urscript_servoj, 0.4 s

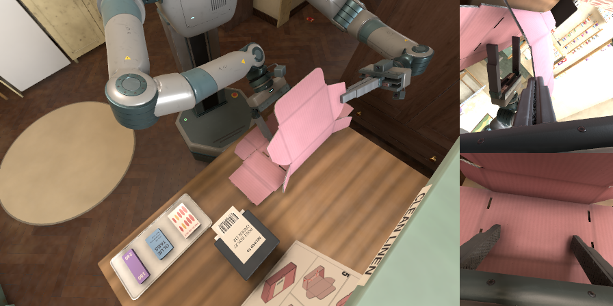R joints 88 20 -105 122 33 -83 100, 623 11 21, 71 15 -69, 20 -98 0, 123. L joints 49 39 -37 76 -43 77 -109, 657 158 129, -6 -100 -7, 84 -9 53, 2. Torso joints 638. Base. Camera 870 -313 633, -41 18 -89, 51 86 -6
servoj([1.5323, 0.3442, -1.8352, 2.1276, 0.5718, -1.4464, 1.7517]) # right
rq_move(9) # right
servoj([0.8526, 0.6799, -0.6529, 1.3294, -0.7588, 1.3361, -1.8938]) # left
rq_move(251) # left
set_torso([0.638])
set_base([0.000, 0.000, 0.0000])

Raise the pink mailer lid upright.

servoj([1.5238, 0.3428, -1.8414, 2.1144, 0.5830, -1.4338, 1.7447]) # right
servoj([0.8497, 0.6804, -0.6845, 1.2608, -0.6227, 1.1232, -1.4182]) # left
rq_move(209) # left
set_base([0.000, 0.000, -0.0001])
